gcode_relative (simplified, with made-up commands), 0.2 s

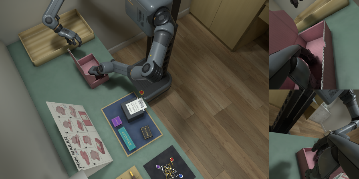R 510 -189 947, 2 16 -99, -68 73 11, 54, tips 16 12 123, 27 82 125, 6 82 125, -13 40 67. L 486 33 799, 1 0 -100, -50 87 0, 55, tips 16 -10 124, 27 -81 125, 6 -82 125, -13 -40 67. Base. Camera 685 800 2063, -25 -37 -90, -82 57 -1

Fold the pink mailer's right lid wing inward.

T1 G91 G1 X16.8 Y-6.7 Z-4.2 A2.6 B0.5 C8.1 S54.1
T2 G91 G1 X0.0 Y0.0 Z0.0 A0.0 B0.0 C0.0 S52.0
